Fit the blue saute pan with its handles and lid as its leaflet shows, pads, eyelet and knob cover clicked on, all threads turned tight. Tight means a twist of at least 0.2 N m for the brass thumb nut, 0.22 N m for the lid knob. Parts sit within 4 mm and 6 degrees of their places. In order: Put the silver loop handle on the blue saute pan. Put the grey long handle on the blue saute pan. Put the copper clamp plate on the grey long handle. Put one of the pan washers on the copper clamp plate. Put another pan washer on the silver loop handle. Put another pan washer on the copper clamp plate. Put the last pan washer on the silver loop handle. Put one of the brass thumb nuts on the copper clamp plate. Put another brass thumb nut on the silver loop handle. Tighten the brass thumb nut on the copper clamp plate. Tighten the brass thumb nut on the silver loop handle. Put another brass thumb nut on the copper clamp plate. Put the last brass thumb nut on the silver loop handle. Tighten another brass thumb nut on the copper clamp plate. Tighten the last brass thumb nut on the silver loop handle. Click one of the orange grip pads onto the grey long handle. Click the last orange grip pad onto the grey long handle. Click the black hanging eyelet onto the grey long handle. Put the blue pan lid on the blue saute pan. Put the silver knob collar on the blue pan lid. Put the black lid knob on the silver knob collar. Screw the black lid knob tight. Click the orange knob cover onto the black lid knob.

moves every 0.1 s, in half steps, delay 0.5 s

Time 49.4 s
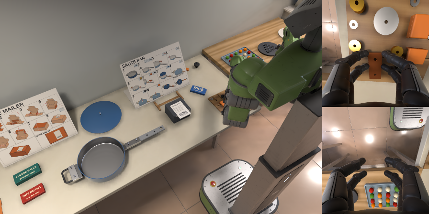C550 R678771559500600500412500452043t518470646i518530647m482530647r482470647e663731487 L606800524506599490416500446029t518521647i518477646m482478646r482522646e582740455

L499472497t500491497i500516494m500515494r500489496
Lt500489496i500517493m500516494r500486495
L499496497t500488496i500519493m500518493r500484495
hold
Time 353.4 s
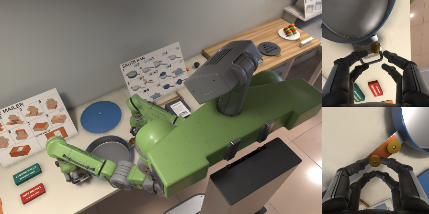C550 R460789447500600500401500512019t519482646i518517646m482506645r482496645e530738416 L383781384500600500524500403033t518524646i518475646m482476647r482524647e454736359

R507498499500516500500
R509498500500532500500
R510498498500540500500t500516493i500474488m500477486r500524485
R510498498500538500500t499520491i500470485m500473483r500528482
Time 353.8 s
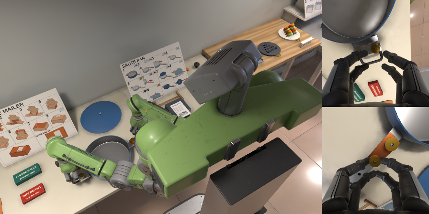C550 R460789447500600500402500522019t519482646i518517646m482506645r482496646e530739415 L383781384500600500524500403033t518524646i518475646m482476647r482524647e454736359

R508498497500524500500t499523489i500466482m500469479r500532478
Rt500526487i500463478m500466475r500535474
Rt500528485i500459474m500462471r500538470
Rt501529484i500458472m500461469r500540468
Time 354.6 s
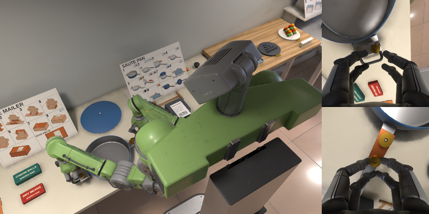C550 R461789447500600500413500550018t518482645i518517646m482505645r482496645e531740415 L383781384500600500524500403033t518524646i518475646m482476647r482524647e454736359

R508498497500534500500t500526487i500461477m500464474r500536473
R508496497499522502500t500529484i500458472m500461469r500539468
R505496498
hold
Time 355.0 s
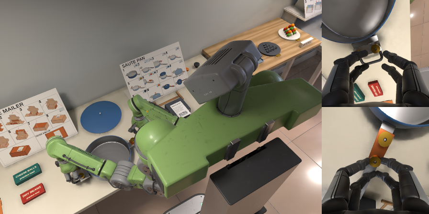C550 R462789446500600500417500556018t518483645i518517645m482505645r482496645e531740415 L383781384500600500524500403033t518524646i518475646m482476647r482524647e454736359

R504496500500500500500
Rt500522489i500466481m500469479r500532478
Rt500508497i500487495m500488494r500512494
Rt500499500i500500501m500500501r500499500
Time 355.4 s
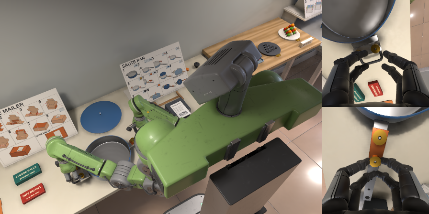C550 R462789446500600500429500570018t518483645i518517645m482505645r482496645e532741414 L383781384500600500524500403033t518524646i518475646m482476647r482524647e454736359

Rt500499500i500501500m500501500
Rt500498500i500501500m500501500r500499500
Rt500498500i500501499m500502499r500499499
Rt500494500i500505500m500507500r500494500
Rt500494501i500507500m500514501r500486501
Rm500514501r500485501
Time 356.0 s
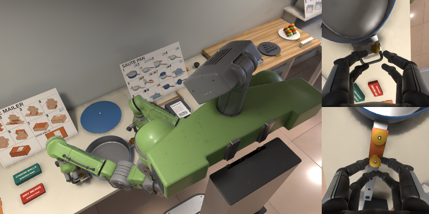C550 R463789446500600500429500571022t518481646i518519646m482507646r482494646e532741414 L383781384500600500524500403033t518524646i518475646m482476647r482524647e454736359

Rt500500501i500502501r500488501
R501498498t500502500i500498500
R498498495m500502500r500497500
R495496491i500498500
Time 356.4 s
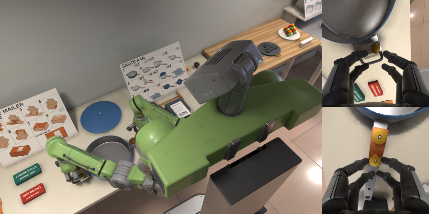C550 R463789446500600500429500571029t518477646i518522646m482511646r482491646e532741415 L383781384500600500524500403033t518524646i518475646m482476647r482524647e454736359

R492496488
R492498488t501502500i500498500m500497500r500503500
R494498489i500498499r500503499
R495498491t500505499i500492498m500492498r500508498
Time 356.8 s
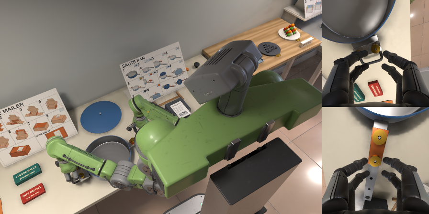C550 R462789446500600500429500571033t518476647i518525647m482523646r482477647e532740415 L383781384500600500524500403033t518524646i518475646m482476647r482524647e454736359

R496498494t500504500i500496500m500496500r500504500
Rt500504501i500497501m500496501r500503501
R501498498t500503501i500498501m500498501r500502501
Rt500502499i500497499m500497499r500503499
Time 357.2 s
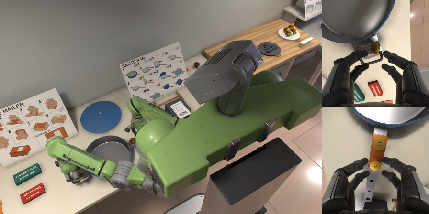C550 R460789444500600500429500570030t518477646i518523647m482522646r482478647e531740414 L383781384500600500524500403033t518524646i518475646m482476647r482524647e454736359

Rt500507498i500490497m500490497r500510497
Rt500501500i500499500m500499500r500501500
Rt500504499i500496499m500495499r500505499
Rt500498501i500502502m500504502r500497502
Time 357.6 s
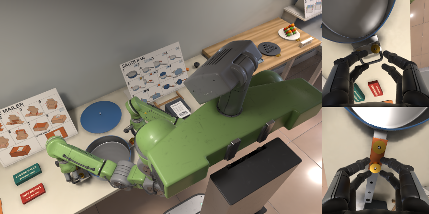C550 R459789443500600500429500571021t519482647i518519646m482517647r482482647e530739414 L383781384500600500524500403033t518524646i518475646m482476647r482524647e454736359

Rm500503501
Rr500497501
R503498499500492500500
R503498499500454500500
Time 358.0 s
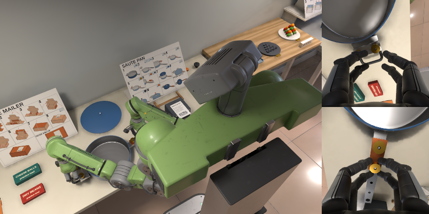C550 R459789443500600500429500571011t519486646i518514645m482512646r482487645e530739414 L383781384500600500524500403033t518524646i518475646m482476647r482524647e454736359

R503498499502410501500
R503498499502388501500
R503498499500384500500
R503498497500384500500e497502503
R503500497500384500500e497506501 Le500496500
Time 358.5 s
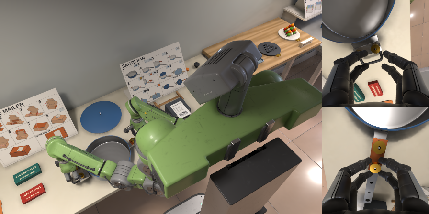C550 R459789443500600500428500569014t519485646i518515647m482515647r482485647e530739414 L383781384500600500524500403033t518524646i518475646m482476647r482524647e454736359

R503498499500382500500
R502496501500382500500
R504500500501384498500
R503498499500384500500
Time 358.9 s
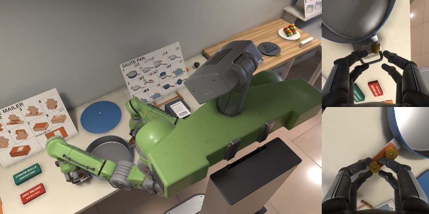C550 R459789443500600500400500504013t519485646i518514647m482515647r482485646e530739413 L383781384500600500524500403033t518524646i518475646m482476647r482524647e454736359

R503498499500384500500
R503500499500384500500
R503500499500384500500
R503498499502384501500
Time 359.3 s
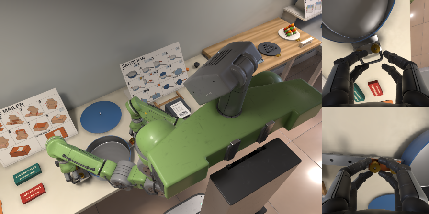C550 R459789442500600500432500427013t519485646i518514647m482515647r482485646e530739413 L383781384500600500524500403033t518524646i518475646m482476647r482524647e454736359

R503498499502384501500
R503498499500384500500
R503498499500382500500
R504498500500384500500
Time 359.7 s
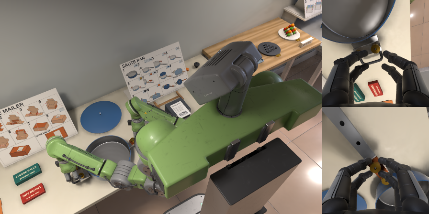C550 R459789443500600500509500400013t519485646i518514647m482515646r482485646e530738413 L383781384500600500524500403033t518524646i518475646m482476647r482524647e454736359

R503498499500384500500
R503498499500384500500
R503500497500382500500
R503500499500384500500
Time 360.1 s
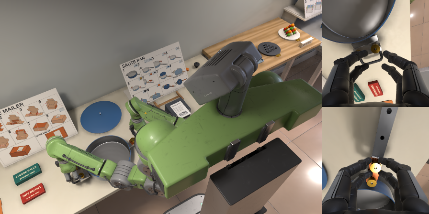C550 R459789443500600500580500441013t519485646i518514647m482515646r482485646e530737413 L383781384500600500524500403033t518524646i518475646m482476647r482524647e454736359

R503498499500384500500
R503498499500384500500t500503500i500497500m500498500r500502500
R503498499500384500500t500505500i500495500m500495500r500504500
R503498499499392502500i500495500r500504500
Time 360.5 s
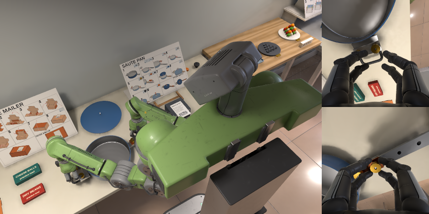C550 R459789443500600500598500521013t519485646i518514647m482515646r482486646e530735413 L383781384500600500524500403033t518524646i518475646m482476647r482524647e454736359

R503498499499432502500t500505500i500495500m500495500r500504500
R504498500500484500500t500505500i500495500m500501500r500505500
R502498501500546500500t500505500i500499500m500501500
R503498499500592500500t499500500r500505500
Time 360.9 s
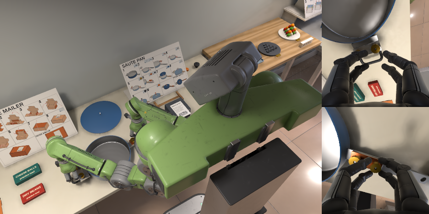C550 R459789442500600500549500587013t519485647i518514647m482515646r482486646e531733413 L383781384500600500524500403033t518524646i518475646m482476647r482524647e454736359

R503498499500616500500t500502499i500495498m500496499r500503499
R503498499500622500500t500506497i500488495m500489496r500508496
R503498499500622500500t500511495i500483492m500484493r500513493
R503498499502624501500t500512495i500483492m500484493r500513493
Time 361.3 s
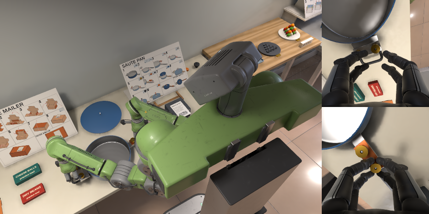C550 R459789442500600500502500600001t519492647i518509647m482510647r482490647e531731413 L383781384500600500524500403033t518524646i518475646m482476647r482524647e454736359

R503498499502624501500t500512494m500485493
R503498499500624500500
R503498499500622500500t500510495i500488494m500487494r500509495
R503498499500622500500t500509496i500490495m500490496r500507497
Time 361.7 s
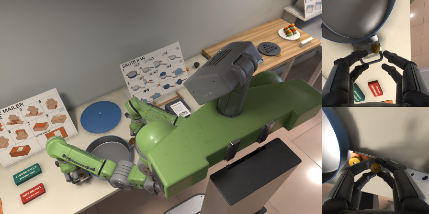C550 R459789442500600500570500572000t518493647i518506646m482509646r482495646e531733413 L383781384500600500524500403033t518524646i518475646m482476647r482524647e454736359

R503496499500622500500
R503498497500624500500t500510496i500489495m500488495r500509496
R503498499502624501500t500510495i500489494m500488494r500508495
R503498499500622500500t500509496i500492496m500489495r500505497
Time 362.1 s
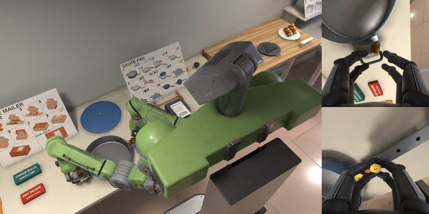C550 R459789443500600500599500490000t519493647i518504646m482508646r482497645e530736413 L383781384500600500524500403033t518524646i518475646m482476647r482524647e455736359

R503498499499624502500t500510495i500492496m500488495r500506497
R503498499499624502500t500512495i500491496m500485494r500507497
R503496499500624500500t500515494i500490495m500482492r500507497
R503498499500624500500t499512495i500492496m500484493r500506497
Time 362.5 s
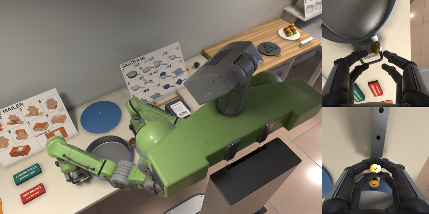C550 R459789443500600500555500417000t519493647i518501645m482508646r482499644e530737413 L383781384500600500524500403033t518524646i518475646m482476647r482524647e455736359

R503498499500624500500t499511495i500494497m500488494r500503498
R503498499500624500500t500513494i500493496m500485493r500504498
R503498499500624500500t500515493i500491495m500482492r500505497
R504498500500624500500t500515493i500490495m500481491r500507497
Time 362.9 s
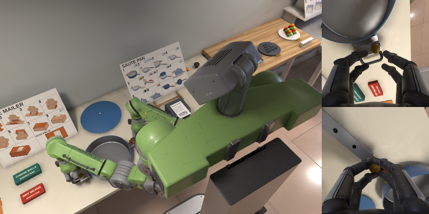C550 R459789443500600500470500405000t519492647i518500644m482511647r482500643e530739413 L383781384500600500524500403033t518524646i518475646m482476647r482524647e454736359

R505498498500624500500
R503498497502624501500m500479490
R503498497501626503500
R503498497501618503500m500477490r500502498
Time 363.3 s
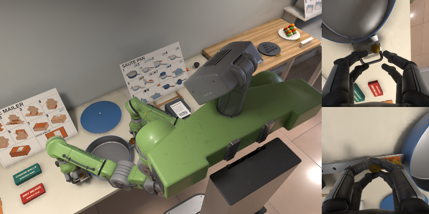C550 R459789443500600500407500463000t519492648i518499644m482511647r482502642e530739413 L383781384500600500524500403033t518524646i518475646m482476647r482524647e454736359

R504502495500576500500m500475490
R505504493498530499500
hold
hold
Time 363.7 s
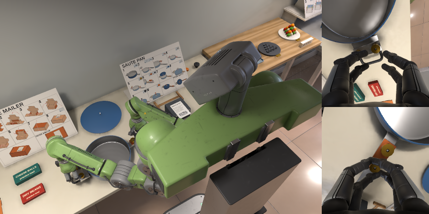C550 R459789443501600500412500548000t518489649i518496643m482515648r482507641e530740414 L383781384500600500524500403033t518524646i518475646m482476647r482524647e455736359

R505504493500500500500m500477490r500503499
Rt500511494i500496497m500483492r500497501
Rt500501497i500508501m500494496r500487504
Rt500494498i500516503m500502498r500479506
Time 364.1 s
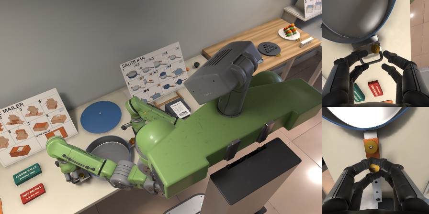C550 R459788443500600501452499588000t519491648i518499644m482515648r482506640e530740414 L383781384500600500524500403033t518524646i518475646m482476647r482524647e454736359

R505504493t500494499i500516504r500477507
Ri500516504r500474509
Rt500497500i500507501m500502500r500475507
Ri500502500r500485503
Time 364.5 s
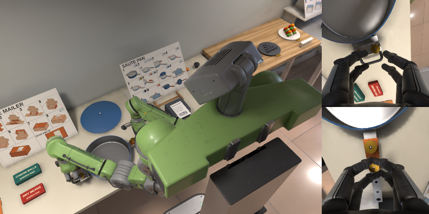C550 R459788443500600501452499588000t519490648i518500643m482514648r482505640e530740414 L383781384500600500524500403033t518524646i518475646m482476647r482524647e454736359

R503498499500492500500r500500499
R506498501500450500500r500506499
R509498500500406500500r500507499
R507498499500382500500
